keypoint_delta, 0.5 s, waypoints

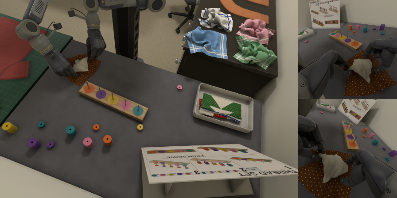R -306 725 546, 23 96 18, 62 0 -78, 33, tips 15 13 125, 15 78 125, 6 44 74, -10 40 66, -21 39 59. L -230 701 616, -37 88 -29, -62 0 78, 0, tips 15 -40 123, 16 -54 125, 7 -45 63, -10 -43 56, -22 -42 51. Base. Camera 740, 8 87 49, 100 -9 0

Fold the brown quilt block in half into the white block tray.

R496502506516500480484500520t500520498i502478497m500500499r500500499l500500499 L500500500t503472486i506529484m500500501r500501500l501500500 B500500500
